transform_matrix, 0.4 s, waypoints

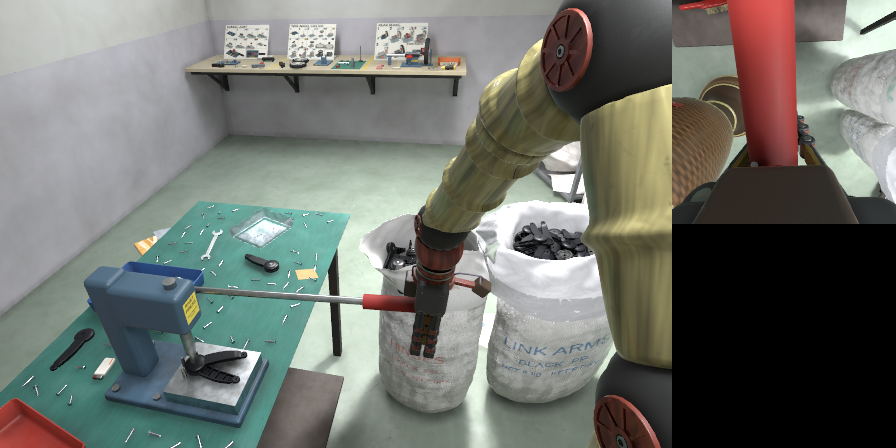R 317 -326 899, 5 -3 -100, 33 -94 4, 18. Base. Camera 124 233 1532, 48 -70 -53, -84 -55 -4
matrix: 0.941 0.333 0.054 0.317 0.335 -0.942 -0.026 -0.326 0.042 0.042 -0.998 0.899; gripper: 0.018
base: 0.000 0.000 0.000

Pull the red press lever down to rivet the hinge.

matrix: 0.941 0.334 0.050 0.318 0.335 -0.942 -0.023 -0.327 0.039 0.039 -0.998 0.895; gripper: 0.017
